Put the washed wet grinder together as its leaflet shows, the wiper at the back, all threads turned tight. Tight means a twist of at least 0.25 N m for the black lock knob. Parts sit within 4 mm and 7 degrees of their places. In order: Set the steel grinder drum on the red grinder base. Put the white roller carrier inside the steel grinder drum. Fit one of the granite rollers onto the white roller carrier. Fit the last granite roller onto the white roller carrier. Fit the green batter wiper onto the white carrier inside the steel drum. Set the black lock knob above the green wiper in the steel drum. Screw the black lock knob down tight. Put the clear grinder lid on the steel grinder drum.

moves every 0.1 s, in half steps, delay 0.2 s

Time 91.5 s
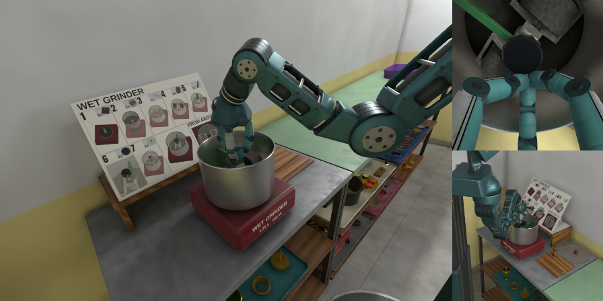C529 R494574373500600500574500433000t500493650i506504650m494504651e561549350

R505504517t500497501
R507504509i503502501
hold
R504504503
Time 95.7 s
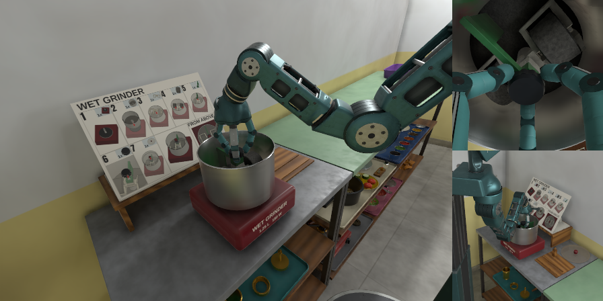C529 R499576382500600500584500446039t500474653i521512653m471517653e567553354

Rt500521491i477487486m525486488
Rt500526487i470483479m532481482
R500500500500504500500
R500498498500522500500t500527486i468482477m535480479
R500498498500542500500t500529483i466480473m538478475
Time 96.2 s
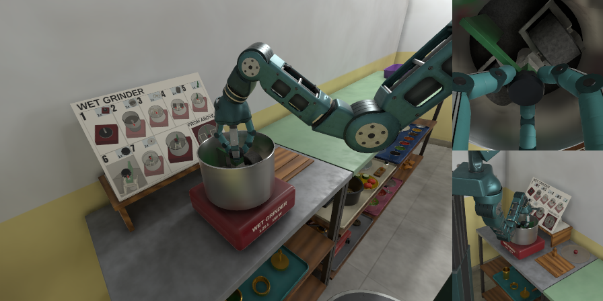C529 R499576382500600500584500446034t500477652i518510652m472516652e567553354

R498498498500556500500t500524488i471484480m533481482
R498498500500558500500t500526486i469482478m535480479
R498498500500558500500t500529484i466481473m538478475
R496498499500558500500t500532481i463479469m542476471
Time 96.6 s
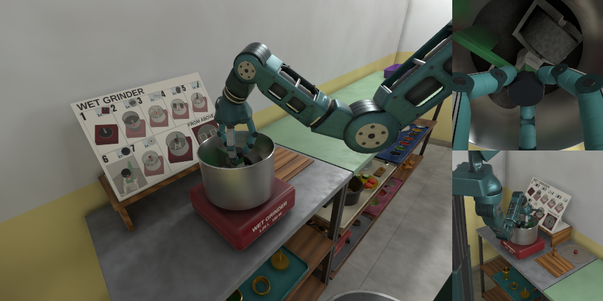C529 R500576382500600500565500424034t500477651i518510652m472516652e565552352

R496498501502558500500i463479469
R496498501502560500500
R496496501500560500500t500530482i462479469
R494498501500558500500
